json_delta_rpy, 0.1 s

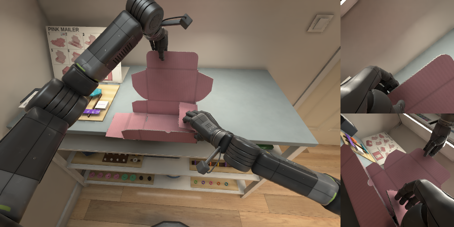R 449 -65 945, 52 19 -83, 65 54 53, 55, tips 15 11 125, 21 83 125, 4 80 125, -12 76 122, -27 77 109. L 652 52 1132, 16 -2 -99, -98 9 -16, 16, tips 16 -36 121, 21 -65 124, 4 -69 124, -12 -67 122, -27 -78 109. Base. Head 2 45. Camera 85 2 1409, 69 3 -73, 4 -100 0

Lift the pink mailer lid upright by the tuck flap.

{"right": {"grip": 0.56}, "left": {"position": {"x": -7.2, "y": 1.3, "z": 2.4}, "rotation": {"roll": 0.4, "pitch": 0.6, "yaw": -0.5}, "grip": 0.05, "thumb": {"thumb_x": 0.1, "thumb_y": -1.8, "thumb_z": -1.4}, "index": {"index_x": 0.0, "index_y": 1.9, "index_z": -0.3}, "middle": {"middle_x": 0.0, "middle_y": 1.2, "middle_z": -1.1}, "ring": {"ring_x": 0.0, "ring_y": 1.2, "ring_z": 0.0}}}
